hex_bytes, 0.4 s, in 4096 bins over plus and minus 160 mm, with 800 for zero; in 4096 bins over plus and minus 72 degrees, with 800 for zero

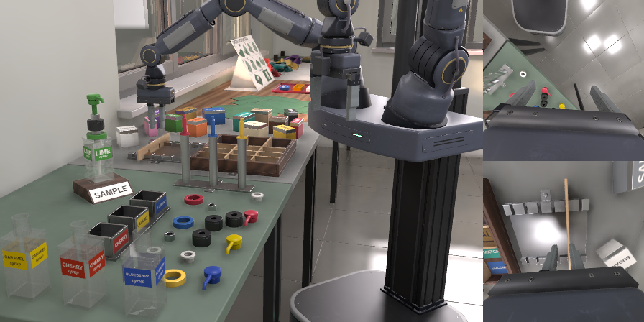R -272 402 1710, 0 100 0, -97 0 24, 22. L 194 236 1143, 0 100 0, 49 0 -87, 110. Base. Camera 495, 0 29 96, 100 0 0

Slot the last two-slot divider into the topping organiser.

8028798B5809808826CCC7FF7FC7FF800800800000800800800
